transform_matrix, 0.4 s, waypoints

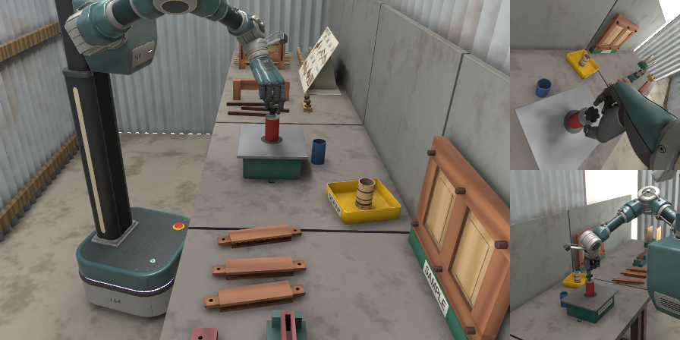R 544 -35 192, 1 1 -100, 74 -68 0, 28, tips 15 17 124, 15 77 125, 6 44 73, -10 41 63, -22 40 57. Base. Camera 826 -1179 634, -24 84 -48, 96 29 1
matrix: 0.677 0.736 0.006 0.544 0.736 -0.677 0.005 -0.035 0.008 0.001 -1.000 0.192; gripper: 0.028; thumb: 0.015 0.017 0.124; index: 0.015 0.077 0.125; middle: 0.006 0.044 0.073; ring: -0.010 0.041 0.063; little: -0.022 0.040 0.057
base: 0.000 0.000 0.000

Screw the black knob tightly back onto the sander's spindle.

matrix: -0.099 0.995 0.009 0.545 0.995 0.099 0.005 -0.034 0.005 0.010 -1.000 0.191; gripper: 0.027; thumb: 0.015 0.018 0.124; middle: 0.006 0.044 0.074; ring: -0.010 0.041 0.065; little: -0.021 0.040 0.059
